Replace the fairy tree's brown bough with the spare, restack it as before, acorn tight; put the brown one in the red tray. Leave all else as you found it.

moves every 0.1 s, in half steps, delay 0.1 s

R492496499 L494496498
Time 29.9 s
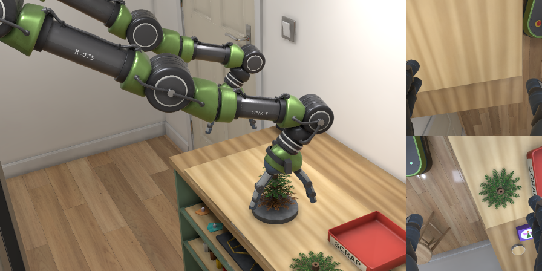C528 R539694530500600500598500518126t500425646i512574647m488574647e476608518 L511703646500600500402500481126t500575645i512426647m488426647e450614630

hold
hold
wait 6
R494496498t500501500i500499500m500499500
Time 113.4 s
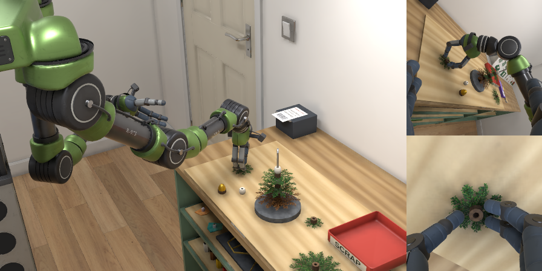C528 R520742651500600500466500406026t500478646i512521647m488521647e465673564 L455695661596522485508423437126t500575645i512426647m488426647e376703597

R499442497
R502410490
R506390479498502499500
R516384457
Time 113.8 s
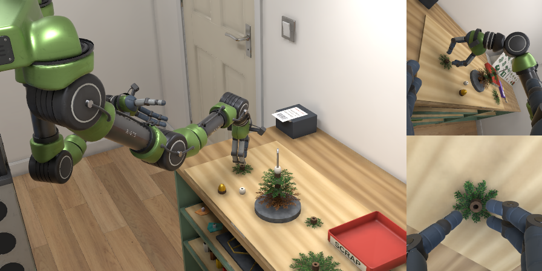C528 R520731650500600500466500406029t500476645i512523646m488522647e464675562 L455695661596522485508423437126t500575645i512426647m488426647e376703597

R525390437
R532402418
R537412409
R539416404
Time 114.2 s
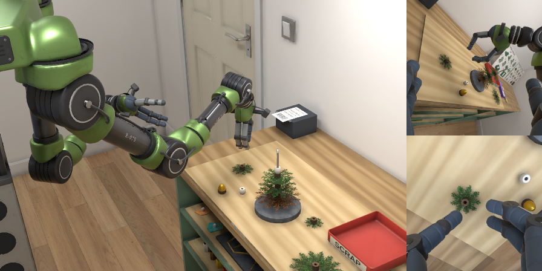C528 R524712639501600499465500406029t500476645i512523646m488523647e466678557 L455695661596522485508423437126t500575645i512426647m488426647e376703597

R540418402
R540418402
R541422400
R543432394
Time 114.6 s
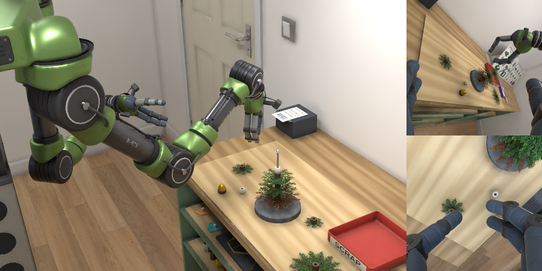C528 R531697622501600499465500406029t500476645i512523646m488523647e470679550 L455695661596522485508423437126t500575645i512426647m488426647e376703597

R544442390500500500500
R544458390
R541470398
R534482417
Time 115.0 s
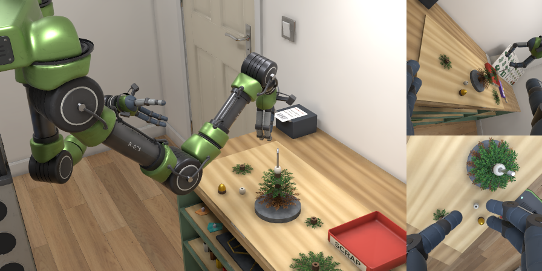C528 R539688603501600500465500406029t500476645i512523646m488523647e475680543 L455695661596522485508423437126t500575645i512426647m488426647e376703597

R524490439
R513496464499500502500
hold
hold
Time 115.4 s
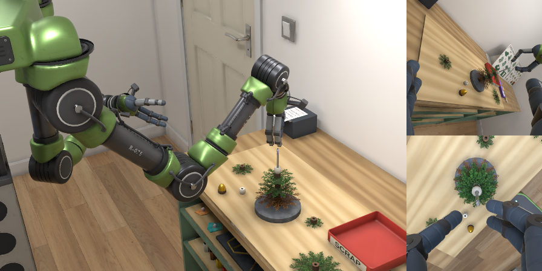C528 R543686593500600500465500406029t500476645i512523646m488523647e477681539 L455694661596522485508423437126t500575645i512426647m488426647e376703597

hold
R498518499
R498540499
R498566499
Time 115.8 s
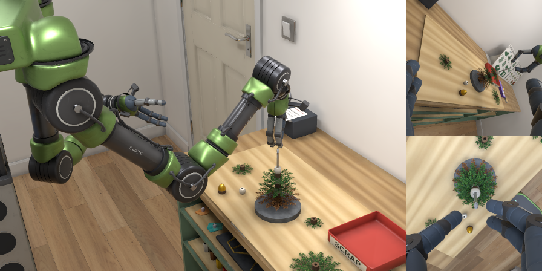C528 R543689593500600499465500406029t500476645i512523646m488523647e476682539 L455694661596522485508423437126t500575645i512426647m488426647e376703597

R498580499
R499584497
R497580497t500504500i500496500m500496500
R499564497m500495500
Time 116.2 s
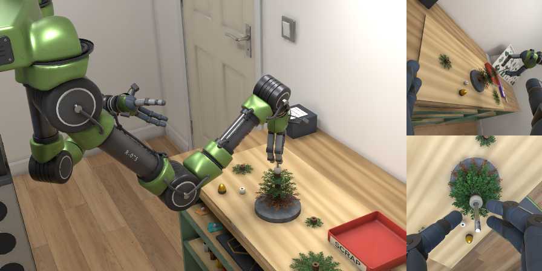C528 R543704593500600499465499406028t500477645i512522646m488522647e471686536 L455694661596522485508423437126t500575645i512426647m488426647e376703597

R498548499t500505500i500496500m500495500
R498528499t500505500i500495500m500495500
Rt500504500m500495500
R499502497t500504500i500495500m500495500
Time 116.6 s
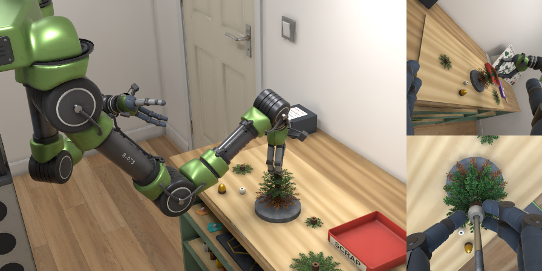C528 R543710593500600499465499406016t500483645i512517646m488516647e469688534 L455694661596522485508423437126t500575645i512426647m488426647e376703597

Rt500505500i500495500m500495500
Ri500495500m500495500
Rt500501500i500499500m500499500
Rt500504498i500497498m500497498
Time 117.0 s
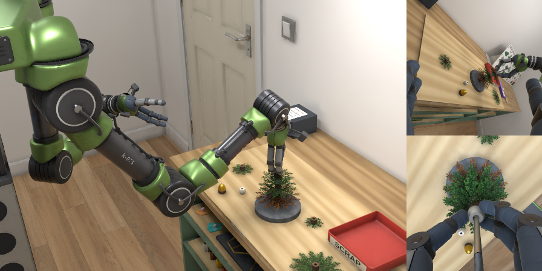C528 R543710593500600499465500406012t500485646i512514647m488513647e469688534 L455694661596522485508423437126t500575645i512426647m488426647e376703597

R498494499t500507496i500495497m500494497
R498472499t500508496i500494497
R498442499t500508497i500494498m500493498
R498412499
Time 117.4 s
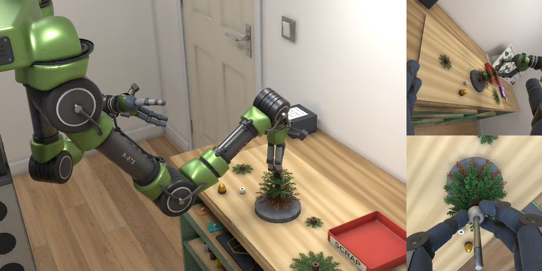C528 R543706593500600500465500406010t500486644i512514646m488513646e470687535 L455695661596522485508423437126t500575645i512426647m488426647e376703597

R498396499
R497402501i500493498
R495420502
R484446514500490500500
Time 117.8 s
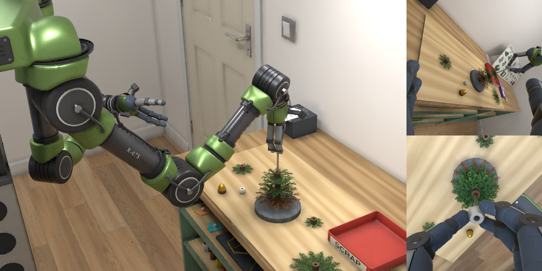C528 R543690593500600500465500406010t500486645i512514646m488513647e476682539 L455694661596522485508423437126t500575645i512426647m488426647e376703597

R475468527500480500500
R461492543500468500500
R453510553500460500500
R449530558502456501500
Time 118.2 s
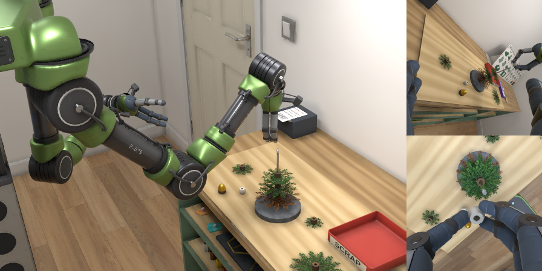C528 R537687600501600499481500402010t500486645i512514646m488513647e476680542 L455694661596522485508423437126t500575645i512426647m488426647e376703597

R450548554502456501500
R452572555500456500500
R452590555500456500500
R450602556500456500500
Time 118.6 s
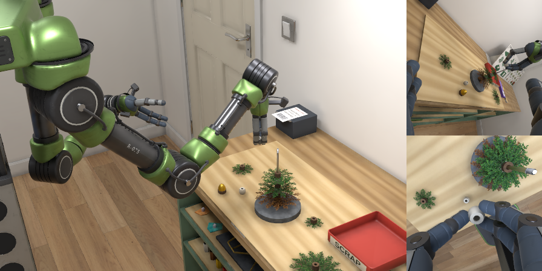C528 R529698611501600499509499400010t500486645i512514646m488513647e471682545 L455694661596522485508423437126t500575645i512426647m488426647e376703597

R450604556502458501500
R450604556502458501500
R450606556502458501500
R450604556502456501500
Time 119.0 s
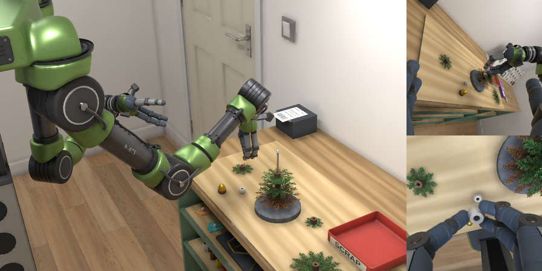C528 R520717621500600500535500406010t500486645i512514646m488513647e466684547 L455695661596522485508423437126t500575645i512426647m488426647e376703597

R451602552502458501500
R462594541502468501500
R473586527500478500500
R487572512501488498500
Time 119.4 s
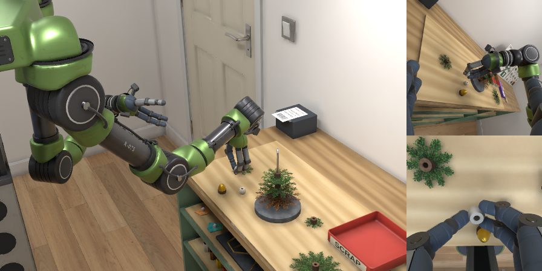C528 R513735630500600500554500416010t500486645i512514646m488513647e465682551 L455695661596522485508423437126t500575645i512426647m488426647e376703597

R494556504t500505498i500495498m500495497
R498536499t500502499i500498499m500498499
Rt500499500i500501500m500501500
Rt500498500i500502500m500502500
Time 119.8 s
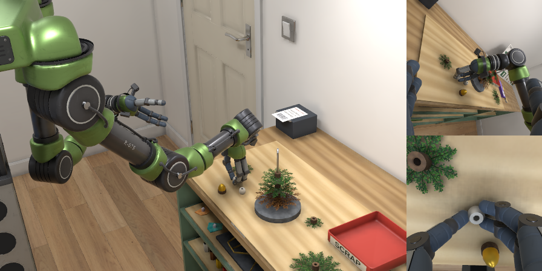C528 R513743631500600500556500417012t500485645i512515646m488513647e465682552 L455695661596522485508423437126t500575645i512426647m488426647e376703597

Rt500497500i500504500m500504500
Rt500496500i500505500m500505500
R499498497t500492500i500508500m500509500
Rt500494500i500505500m500507500
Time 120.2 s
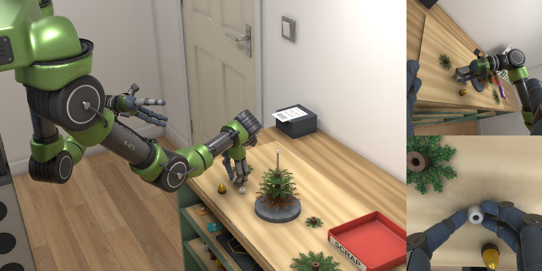C528 R513743631501600500556500417024t500479645i512521646m488520647e465682552 L455695661596522485508423437126t500575645i512426647m488426647e376703597

hold
R499494497t500500501i500499500m500501500
R498474499i500499500m500499500
R499450497500502500500
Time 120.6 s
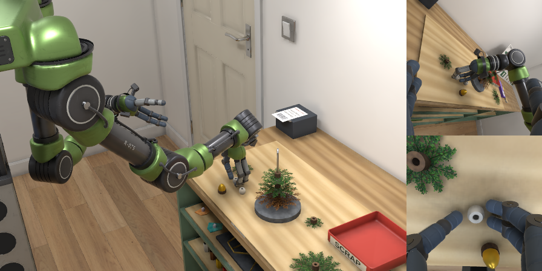C528 R513742631500600500556500417028t500477646i512522646m488522647e465682551 L455695661596522485508423437126t500575645i512426647m488426647e376703597

R505428493500506500500
R511418483500512500500
R522408468500520500500
R533402457500530500500
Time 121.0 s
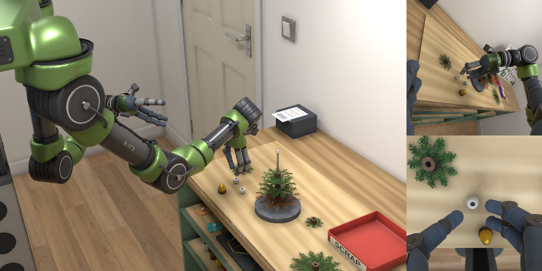C528 R515728628501600500551500414027t500478646i512522646m488521647e465683550 L455695661596522485508423437126t500575645i512426647m488426647e376703597

R541398447500536500500
R544398444500538500500
R544398444500538500500
R543398445499540502500
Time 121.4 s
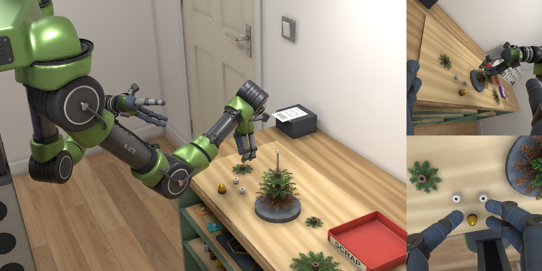C528 R522710619501600500530500405027t500478646i512522646m488521647e467683546 L455695661596522485508423437126t500575645i512426647m488426647e376703597

R541404447499540502500
R541412447500540500500
R541426445500540500500
R544438444500542500500
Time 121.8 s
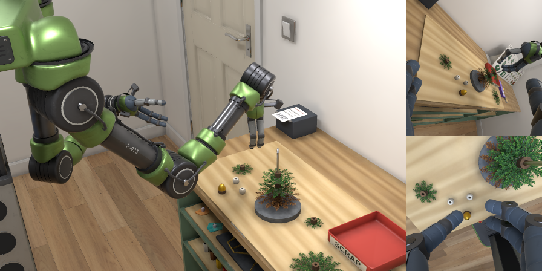C528 R530694610500600501505500400027t500478646i512522646m488521647e472682545 L455695661596522485508423437126t500575645i512426647m488426647e376703597

R547452440500542500500
R550464437498542499500
R547476440498540499500
R541484447500536500500
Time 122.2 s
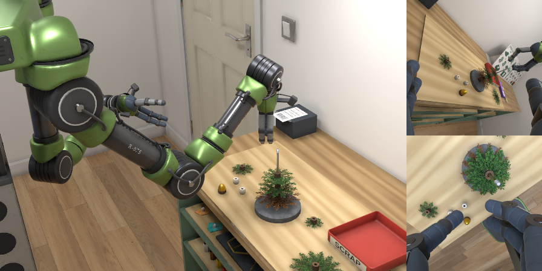C528 R538687599500600500479500402027t500478646i512522646m488521647e476681542 L455694661596522485508423437126t500575645i512426647m488426647e376703597

R532490458500528500500
R522494470500520500500
R511496483
R503498491
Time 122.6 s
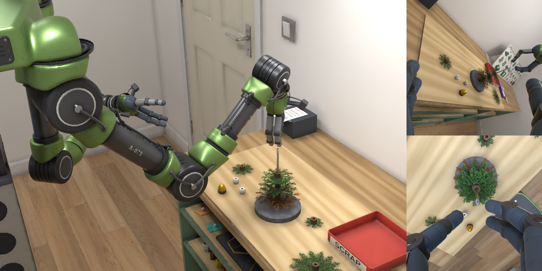C528 R543686593500600500465500406027t500478646i512522646m488521647e477681539 L455694661596522485508423437126t500575645i512426647m488426647e376703597

hold
hold
hold
R498522499
R498546499
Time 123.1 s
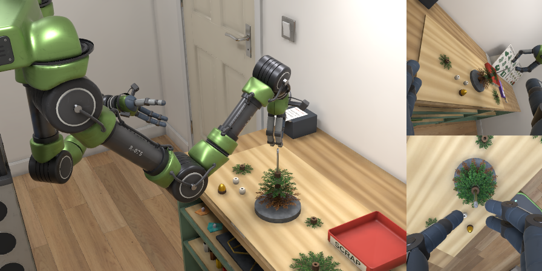C528 R543687593500600500465500406027t500478646i512522646m488521647e477681539 L455694661596522485508423437126t500575645i512426647m488426647e376703597

R498574499
R499588497
R499594497
R499590497t500505499i500496500m500496500
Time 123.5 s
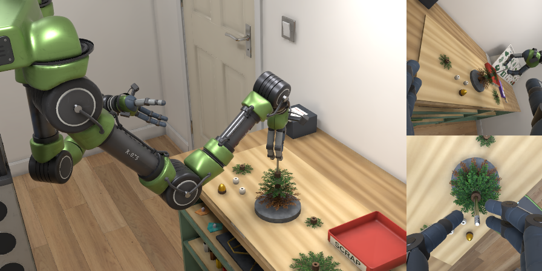C528 R543702593500600500465500406027t500478646i512522646m488521647e472685536 L455694661596522485508423437126t500575645i512426647m488426647e376703597

R499574497t500506499m500495500
R498554499t500506500i500495500m500495500
R498530499t500505500i500495500m500495500
R498514499t500504500i500495500m500495500
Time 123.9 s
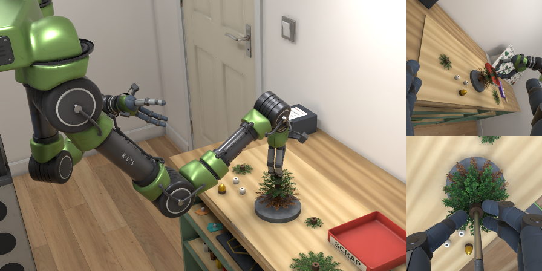C528 R543713593500600500465500406014t500485646i512516646m488516647e469688534 L455694661596522485508423437126t500575645i512426647m488426647e376703597

Rt500505500i500495500m500495500
Rt500505500i500495500m500495500
Rt500499500i500495500m500495500
Rt500502499i500499499m500499499
Rt500505497i500497498m500497498
Rt500507497
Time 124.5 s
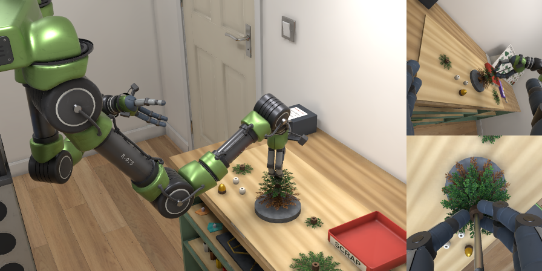C528 R543713593500600500465500406009t500487645i512513646m488513646e469688534 L455694661596522485508423437126t500575645i512426647m488426647e376703597

hold
Rm500496499
Rt500505499
R499496497i500496499
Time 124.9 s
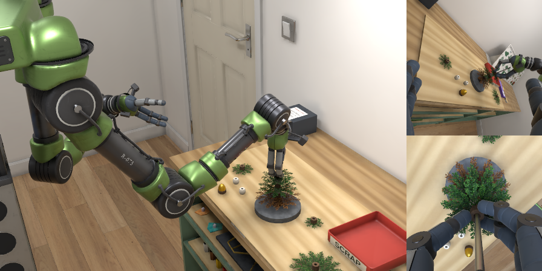C528 R543713593500600500465500406008t500488645i512513646m488513646e469688534 L455694661596522485508423437126t500575645i512426647m488426647e376703597

R498472499
R498442499
R500408500
R500388500
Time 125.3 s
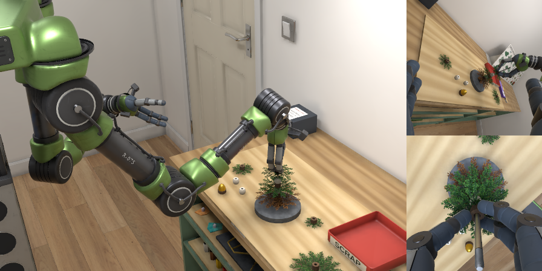C528 R543705593500600500465500406008t500488645i512513646m488513646e471686535 L455694661596522485508423437126t500575645i512426647m488426647e376703597

R498388499
R497402501
R489426507
R481450518498498499500
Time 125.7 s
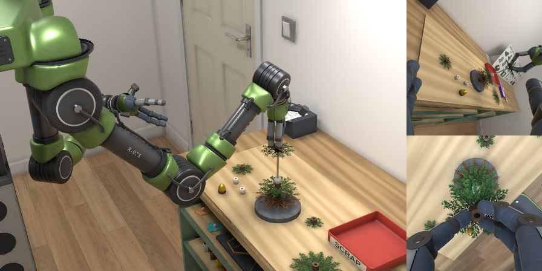C528 R543686594500600500465500406008t500488645i512513646m488513647e477681539 L455694661596522485508423437126t500575645i512426647m488426647e376703597

R461476537498494499500
R444496554500492500500
R428522570500490500500
R421542578500488500500
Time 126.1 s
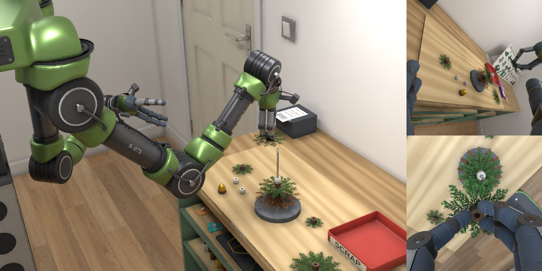C528 R533687604500600500470500405008t500488645i512513646m488513646e474681544 L455694661596522485508423437126t500575645i512426647m488426647e376703597

R418558579500486500500
R421568578500488500500
R421572576502488501500
R423574576502488501500
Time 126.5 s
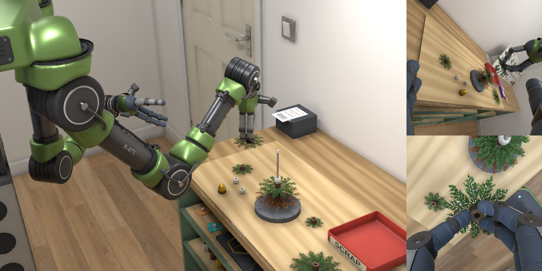C528 R521697617500600499477499403007t500488645i512513646m488513646e464685547 L455695661596522485508423437126t500575645i512426647m488426647e376703597

R424574575502488501500
R424574575500488500500
R422572574502488501500
R425574573502488501500
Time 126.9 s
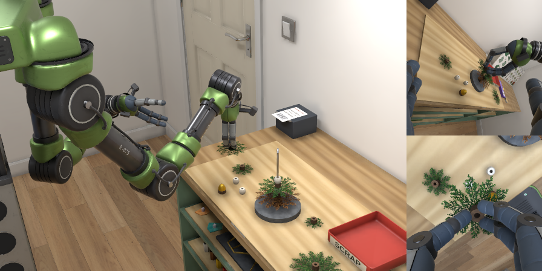C528 R507711632500600499484499401007t500488645i512513646m488513646e457687550 L455695661596522485508423437126t500575645i512426647m488426647e376703597

R431584567502490501500
R442594555501490498500
R459604538
R473606522
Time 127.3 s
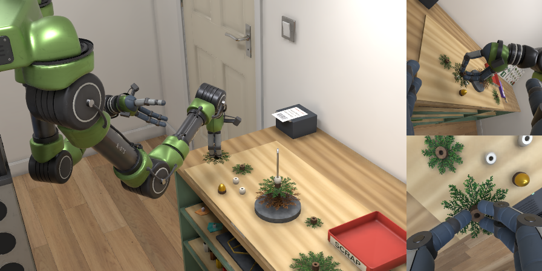C528 R497727643500600499490499400007t500488645i512513646m488513646e452687552 L455695661596522485508423437126t500575645i512426647m488426647e376703597

R486590510
R495568502t500503499i500497499m500497499
R498538499t500501500i500499500m500499500
R499516497502500501500t500499500i500501500m500501500
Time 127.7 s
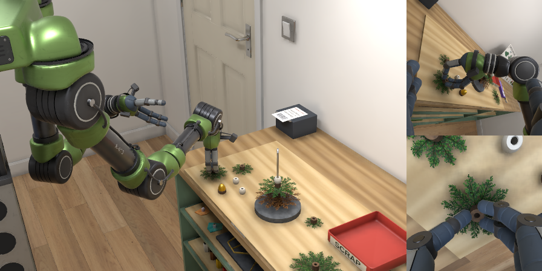C528 R495741644501600499490499400008t500488646i512513646m488513647e451688552 L455695661596522485508423437126t500575645i512426647m488426647e376703597

Rt500498500i500502500m500502500
Rt500497500i500504500m500504500
Rt500496500i500505500m500505500
Rt500492500i500508500m500507500
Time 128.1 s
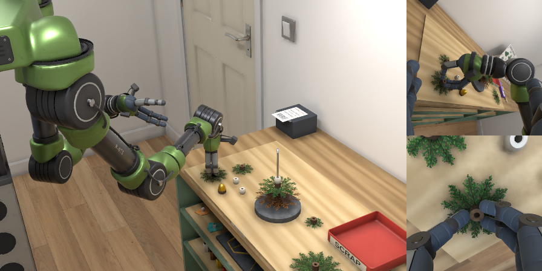C528 R495742644500600500490500400014t500485646i512516647m488516647e451688552 L455695661596522485508423437126t500575645i512426647m488426647e376703597

Ri500505500m500505500
hold
hold
R499474497t500498500i500502500m500502500
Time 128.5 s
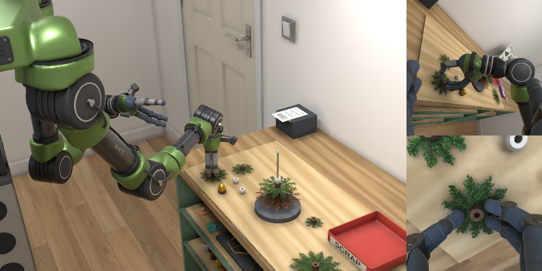C528 R495742644500600500490500400026t500478646i512521647m488521647e451688551 L455695661596522485508423437126t500575645i512426647m488426647e376703597

R499446497t500498500
R505412493
R512394485
R528390470499504504500
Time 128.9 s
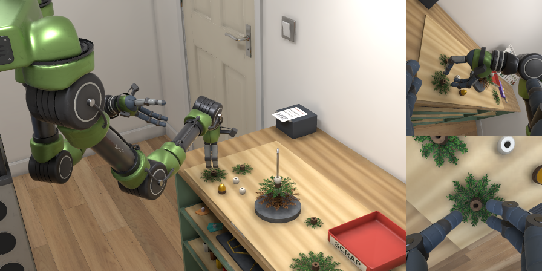C528 R496729643500600500491500400029t500476646i512523647m488523647e451688552 L455695661596522485508423437126t500575645i512426647m488426647e376703597

R545398452497508508500
R560410439498510512500
R568420429498510512500
R572426424498510512500
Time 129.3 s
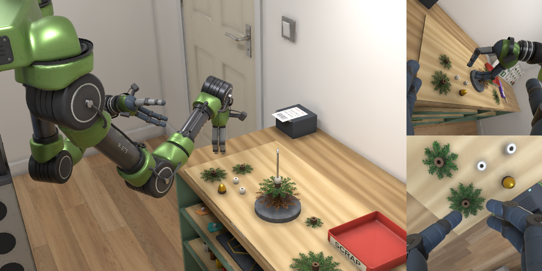C528 R505712634495600499485499401029t500476646i512523647m488523647e458686551 L455695661596522485508423437126t500575645i512426647m488426647e376703597

R573428422498512512500
R573430422498512512500
R572430424497512514500
R573432422497512514500
